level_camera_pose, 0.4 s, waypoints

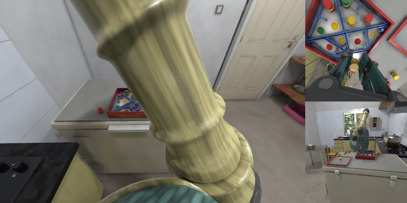R -60 393 567, 1 100 0, 95 -1 32, 25. Base. Head -43 40. Camera 1386, 0 64 77, 100 0 0
R485598392501600500595499532025 B500500500 E500500

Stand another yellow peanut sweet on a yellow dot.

R466604395500600500593500537023
